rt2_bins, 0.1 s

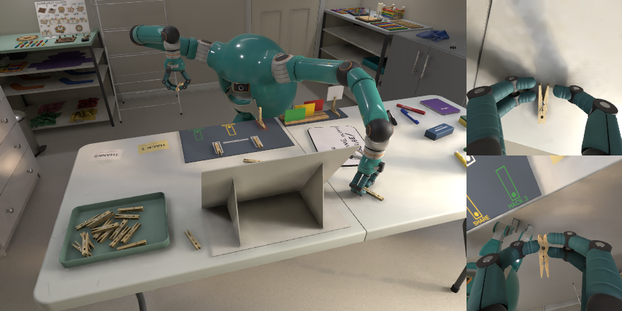R 417 -135 914, 1 0 -100, 48 -88 1, 9, tips 0 -15 129, 12 12 130, -12 11 130. L 426 719 739, 0 0 -100, -97 26 0, 24, tips 0 21 129, 12 -20 130, -12 -20 130. Base. Camera 1326 847 1451, -66 -50 -57, -58 81 -3

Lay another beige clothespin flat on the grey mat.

0 128 128 128 128 128 128 255 128 128 128 128 128 128 128 128 128 128 128 128 128 128 128 207 128 128 128 128 128 128 128 128 128 128 128 128
